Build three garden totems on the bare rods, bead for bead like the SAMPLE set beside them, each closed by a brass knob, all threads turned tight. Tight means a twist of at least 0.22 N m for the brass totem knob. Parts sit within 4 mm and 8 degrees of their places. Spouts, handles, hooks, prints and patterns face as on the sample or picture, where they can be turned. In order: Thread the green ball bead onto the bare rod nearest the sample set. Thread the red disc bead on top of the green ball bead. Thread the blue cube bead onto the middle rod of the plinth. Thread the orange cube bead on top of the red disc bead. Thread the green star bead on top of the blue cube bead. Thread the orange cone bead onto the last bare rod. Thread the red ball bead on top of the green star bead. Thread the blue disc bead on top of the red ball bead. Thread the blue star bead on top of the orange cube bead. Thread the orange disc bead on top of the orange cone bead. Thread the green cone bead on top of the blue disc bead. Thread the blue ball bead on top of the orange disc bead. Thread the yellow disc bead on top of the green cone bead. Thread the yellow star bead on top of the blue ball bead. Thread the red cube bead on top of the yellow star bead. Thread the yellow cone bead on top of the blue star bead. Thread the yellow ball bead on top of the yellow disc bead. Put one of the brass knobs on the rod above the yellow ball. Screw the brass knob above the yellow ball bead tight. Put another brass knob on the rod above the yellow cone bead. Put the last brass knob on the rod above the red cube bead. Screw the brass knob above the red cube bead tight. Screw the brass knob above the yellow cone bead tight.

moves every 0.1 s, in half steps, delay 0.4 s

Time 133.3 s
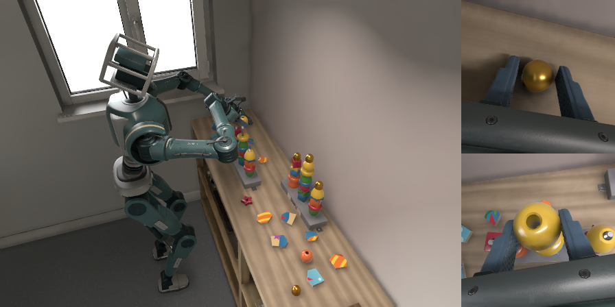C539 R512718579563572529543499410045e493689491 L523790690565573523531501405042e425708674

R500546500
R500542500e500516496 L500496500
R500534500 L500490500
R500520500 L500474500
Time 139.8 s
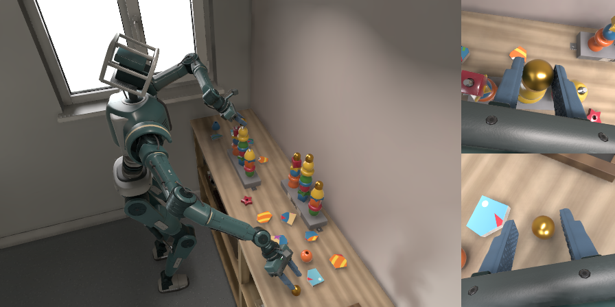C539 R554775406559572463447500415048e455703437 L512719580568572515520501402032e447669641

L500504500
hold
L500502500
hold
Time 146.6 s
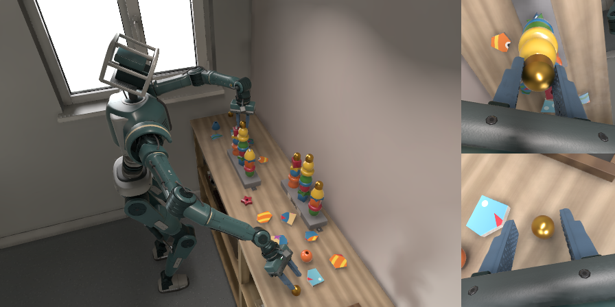C539 R554776406559572463447500415048e455703437 L510725580499600501406499534032e454681628

L500500500500616500500
L500500500500616500500
L500500500500610500500
L500500500500572500500
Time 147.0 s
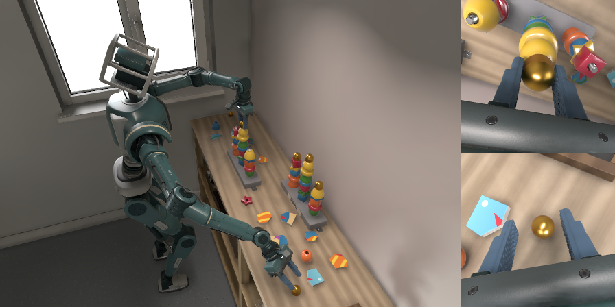C539 R554776406559572463447500415048e455703437 L510725580499600501463499593032e455682628

hold
hold
hold
L500498500500494500510
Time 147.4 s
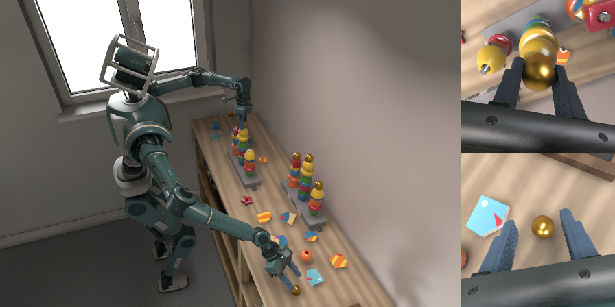C539 R554776406559572463447500415048e455703437 L510725579499600500542500591032e455682628

L500496500500480500508
L500494500500444500500
L500498500500408500500
L500500500500390500500
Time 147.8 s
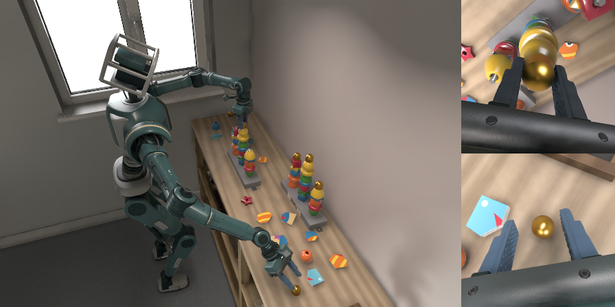C539 R554776406559572463447500415048e455703437 L510725579499600500553500585032e455682628

L500500500500386500500
L500500500500384500500
L500500500500384500500
L500500500500386500500
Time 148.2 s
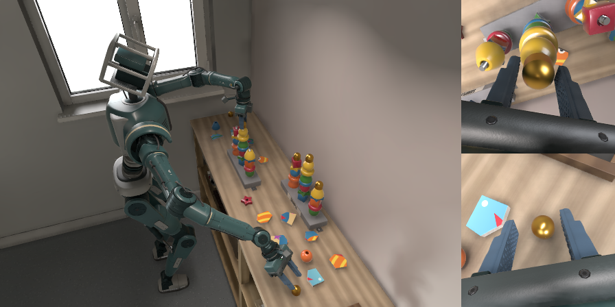C539 R554776406559572463447500415048e455703437 L510724579499600501519500598040e455682628

L500500500500386500500
L500500500500384500500
L500500500500384500500
L500500500498386499500
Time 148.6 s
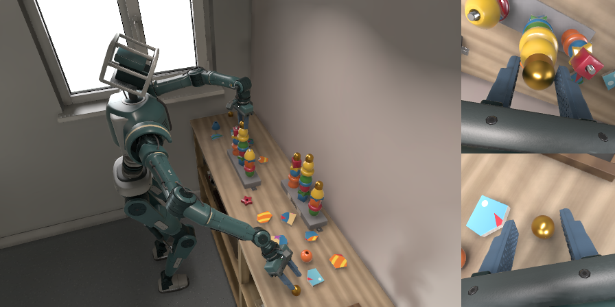C539 R554776406559572463447500415048e455703437 L510724579499600501440499580040e455681628

L500500500498386499500
L500500500500384500500
L500500500500384500500
L500500500500384500500
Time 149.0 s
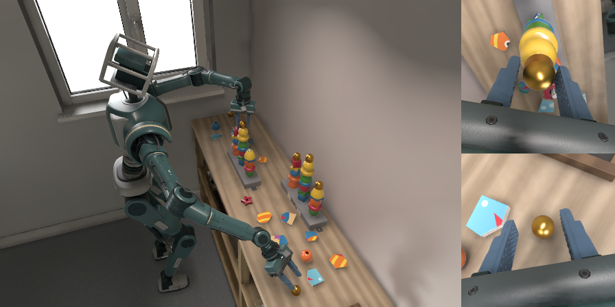C539 R554776406559572463447500415048e455703437 L510724579499600501401499511040e454680628

L499500502500386500500
L500500500500386500500
L500500500500384500500
L500500500500384500500
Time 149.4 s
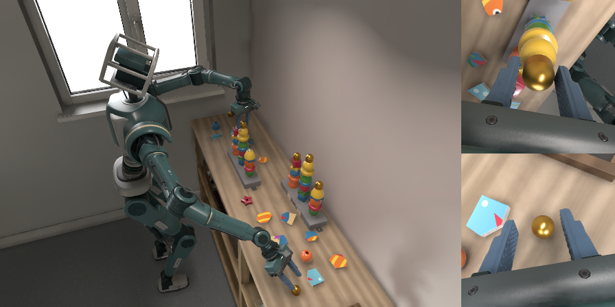C539 R554776406559572463447500415048e455703437 L510724579499600501418500442040e454679628

L500500500500386500500
L500500500500386500500
L500500500500384500500
L500500500500384500500
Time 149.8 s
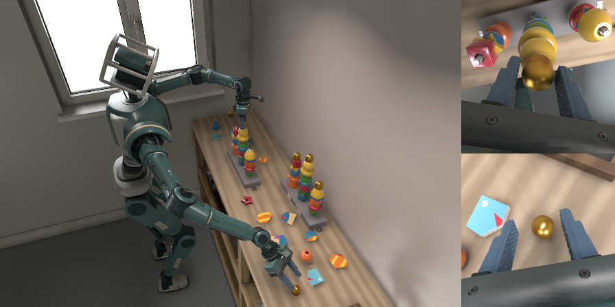C539 R554776406559572463447500415048e455703437 L510724579499600501497501400040e454678628

L500500500500386500500
L500500500500386500500
L500500500500384500500e496486498
L500500500500384500500
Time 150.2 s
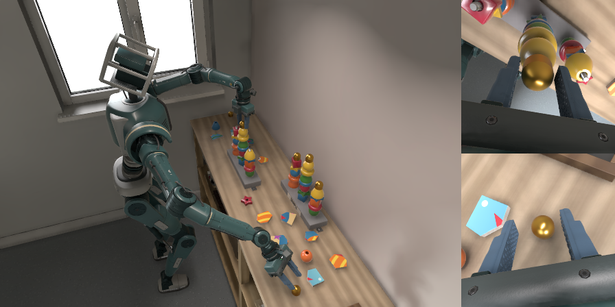C539 R554776406559572463447500415048e455703437 L510724580499600501571501430040e454677628

L500500500500394500486
L500502500500438500500
L500504500500492500500
L502504501500550500500
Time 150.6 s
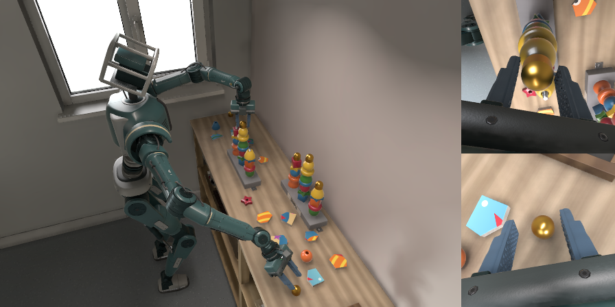C539 R554776406559572463447500415048e455703437 L510724580499600501600501505040e453675628

L502504501500592500500
L502504501500614500500
L502504501500618500500
L502504501500618500500
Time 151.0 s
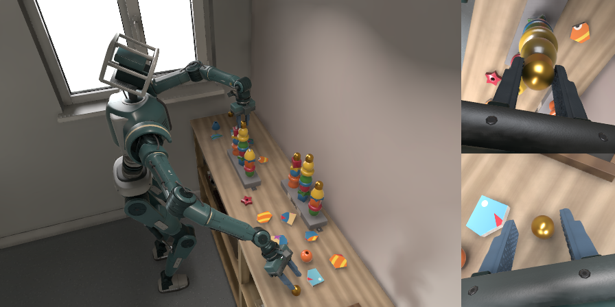C539 R554776406559572463447500415048e455703437 L510724579499600501587500550033e453673627

L502504501500618500500
L502504501500618500500
L502504501500618500500
L502504501500618500500
